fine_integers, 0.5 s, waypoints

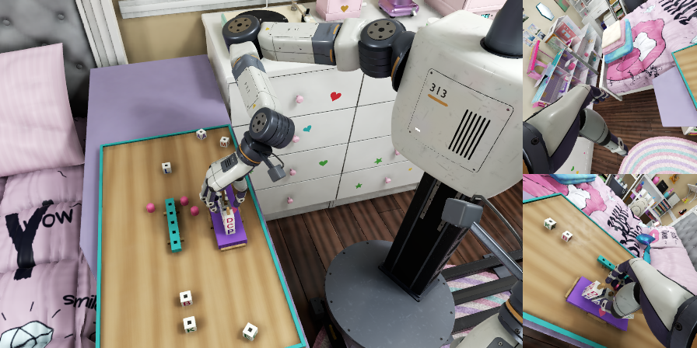R 470 -278 850, 1 -2 -100, 91 -41 2, 33, tips 14 23 124, 21 71 125, 4 72 125, -13 67 122, -28 70 109. L 575 244 1094, 0 0 -100, -100 0 0, 96, tips 15 12 123, 21 -106 124, 4 -106 125, -13 -107 122, -28 -104 102. Base. Camera 779 212 1546, -45 -53 -72, -77 64 1
46985,-27828,85041,26201,16970,47,3306,1436,2345,12408,2071,7133,12535,433,7170,12516,-1289,6675,12175,-2815,7015,10914,57491,24368,109369,-22220,22208,3,9600,1511,1202,12308,2106,-10566,12423,401,-10620,12530,-1251,-10691,12154,-2811,-10438,10221,0,0,0

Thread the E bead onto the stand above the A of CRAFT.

55651,-10482,88069,21645,22680,72,4236,1442,1833,12397,2069,7549,12533,437,7529,12520,-1287,7506,12170,-2818,7729,10899,57526,24422,109339,-22224,22213,-1,9600,1511,1201,12308,2106,-10566,12423,401,-10620,12530,-1251,-10691,12154,-2811,-10438,10221,3,-3,0
